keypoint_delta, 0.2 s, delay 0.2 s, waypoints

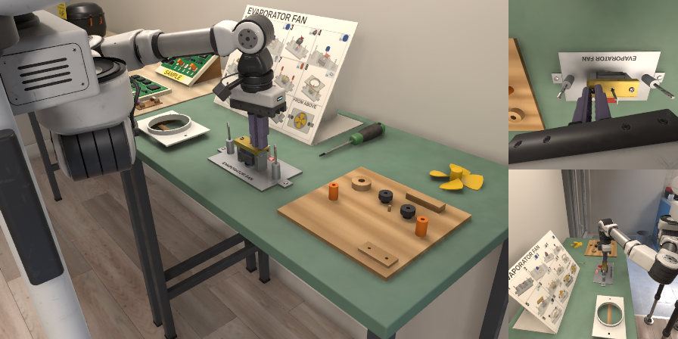R -12 418 879, 0 100 0, -78 0 63, 7. Base. Camera 483, -3 48 88, 100 6 0

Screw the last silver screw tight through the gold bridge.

R500500501484499482516499517 B500499500
